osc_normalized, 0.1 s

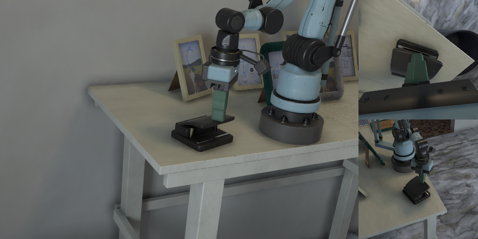R 150 180 78, -1 0 -100, 0 100 0, 0. Camera -75 1226 484, 27 -89 -37, -94 -32 9

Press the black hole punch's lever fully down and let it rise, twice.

[-0.005, 0.008, -0.027, 0.000, 0.000, 0.000, 0.99]
